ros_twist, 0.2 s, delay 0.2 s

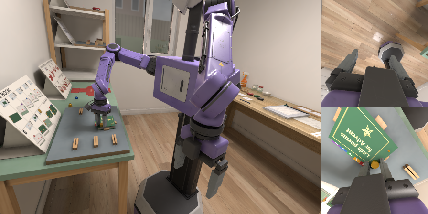R 418 -241 817, 0 0 -100, -59 81 0, 33. L 426 418 996, 0 0 -100, 0 -100 0, 94. Base. Camera 704 587 1294, -60 -70 -38, -78 62 10

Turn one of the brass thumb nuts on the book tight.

right_twist: {linear: {x: 0.001, y: 0.000, z: -0.002}, angular: {x: 0.00, y: 0.00, z: 0.02}}
right_gripper: {position: 0.000}
left_twist: {linear: {x: 0.000, y: 0.000, z: 0.000}, angular: {x: 0.00, y: 0.00, z: 0.00}}
left_gripper: {position: 0.094}
cmd_vel: {linear: {x: 0.000, y: 0.000}, angular: {z: 0.00}}
